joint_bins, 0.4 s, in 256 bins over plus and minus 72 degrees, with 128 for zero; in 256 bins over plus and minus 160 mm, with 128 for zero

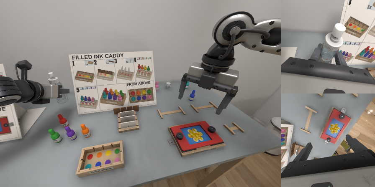R joints 118 58 -99 116 -70 97 -77, 370 -230 172, 0 0 -100, -71 -71 0, 110. L joints 103 75 -105 120 43 -51 -120, 536 311 141, 83 -2 -55, -6 -100 -6, 40. Torso joints 325. Base. Head -6 35. Camera 127 -9 395, 81 -8 -58, -10 -100 0

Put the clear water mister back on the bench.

128 128 128 128 128 128 128 255 117 123 127 108 120 147 133 69 128 128 128 128 128 128
